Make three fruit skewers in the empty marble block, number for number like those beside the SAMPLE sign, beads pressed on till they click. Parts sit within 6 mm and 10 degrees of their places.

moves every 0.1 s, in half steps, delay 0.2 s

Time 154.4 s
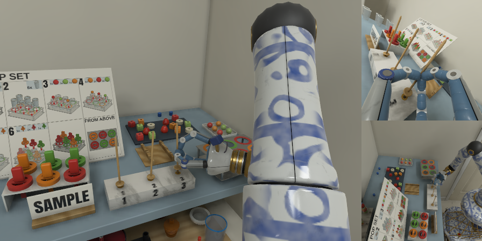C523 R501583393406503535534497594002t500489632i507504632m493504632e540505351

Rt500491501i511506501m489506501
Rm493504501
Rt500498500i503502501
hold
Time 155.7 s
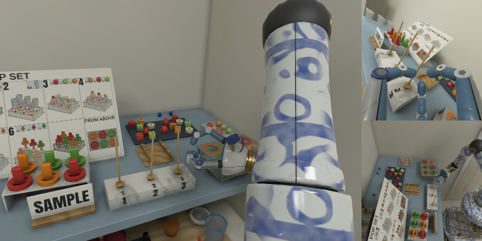C523 R511578390406504535535497594025t500480633i518510633m483510632e544501346

R505450497495498485500
R496468502492498479500
R489492505490500476500
R488512503492500479500
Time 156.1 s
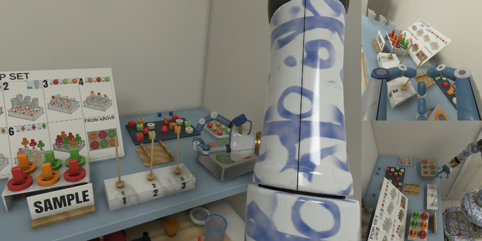C523 R513569389407515534534496594025t500480633i518510633m483510632e540491336

R493522504496500487500
R497518504
hold
R499500498499500498500
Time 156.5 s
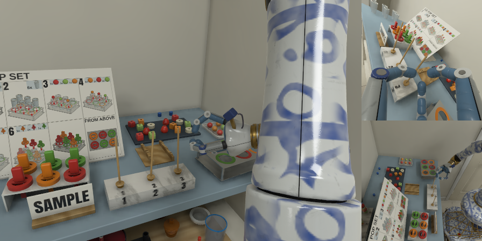C523 R511572390409525533533497594025t500480633i518510633m483510632e537489333

hold
hold
hold
Rt500493506i506503506m494503506
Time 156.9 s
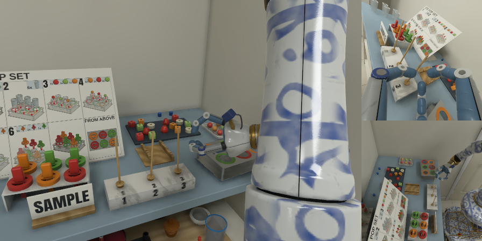C523 R511572390409526533533497594025t500480633i518510633m483510632e537489333

Rt500477514i523513515m477513515
Rt500455515i538522515m462522516
Rt500451507i544526506m456526507
Rt500467501i530517500m471517500
Rt500481497i517510497m483510497
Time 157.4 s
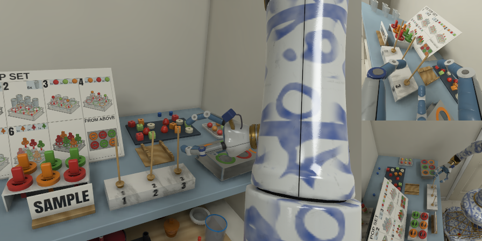C523 R511572390409526533533497594109t500437649i554531650m446531650e537489333

Ri507504498
Rt500496499
hold
R499498503t500506500i498499500m502499500
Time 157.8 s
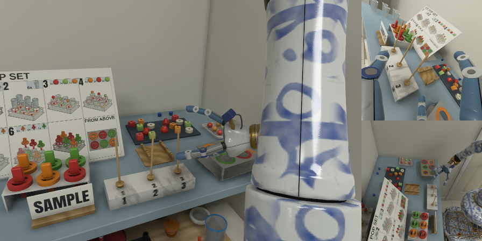C523 R511572390409526533533497594142t500418647i570541647m429541647e537489333

R488490508500498491500t500513500i493496500m507496500
R476480514500496482500t500512500i490494500m510494500
R468472516498494474500t500509500i490494500m509495500
R467472518495490467500t500506500i491495500m509495500
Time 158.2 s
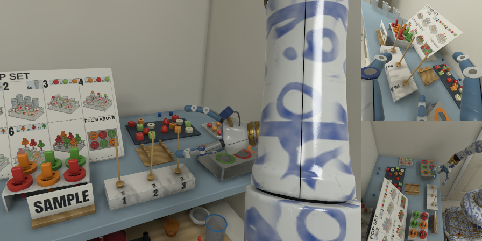C523 R508570391411532532532495595129t500429647i564537647m436537647e535487330

R467474518495488462500t500504500i490495500m509495500
R469478518497488462500t500504500i490495500m509495500
R473482518499488462500t500505500i491494500m509495500
R475488517498486463500t500507500i491494500m509495500
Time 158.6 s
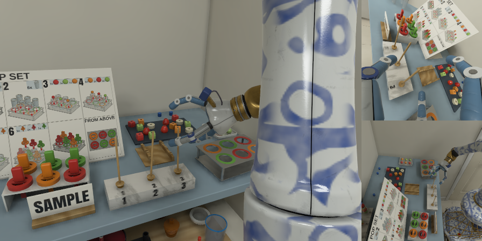C523 R501566395419554523522491597107t500436647i551530647m447531647e530482320

R475492517498486463500t500508500i490494500m509494500
R473494518498484463500t500508500i490494500m509494500
R472496516498484463500t500508500i490494500m510494500
R471500519498484463500t500508500i489494500m510494500
